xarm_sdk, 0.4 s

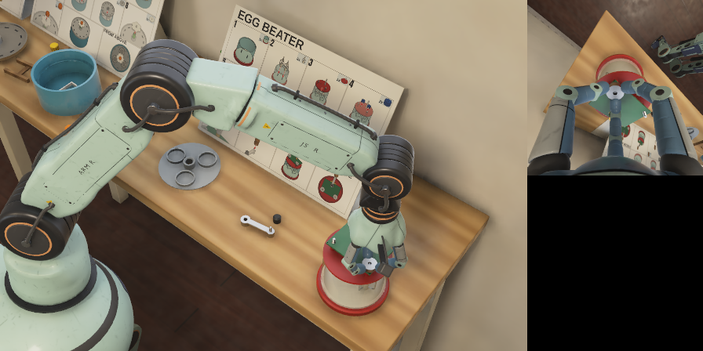R 285 -472 140, 0 -1 -100, -19 98 -1, 20, tips 0 -18 144, 16 9 144, -14 9 144. Base. Camera -356 -758 1170, 50 41 -76, 63 -78 0
arm.set_servo_cartesian([285.1, -472.4, 140.3, -179.7, 0.0, -169.1])
arm.set_gripper_position(117)
arm.move_thumb(0.0, -18.2, 144.2)
arm.move_index(15.8, 8.9, 144.0)
arm.move_middle(-14.4, 9.1, 143.9)
base.move(0.0, 0.0, 0.0)

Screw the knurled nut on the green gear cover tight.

arm.set_servo_cartesian([286.3, -474.0, 139.0, -179.7, 0.0, -203.3])
arm.set_gripper_position(26)
arm.move_thumb(0.0, 6.9, 129.2)
arm.move_index(-16.7, -8.5, 119.1)
arm.move_middle(15.3, -9.4, 119.7)
base.move(-0.1, -0.2, 0.0)
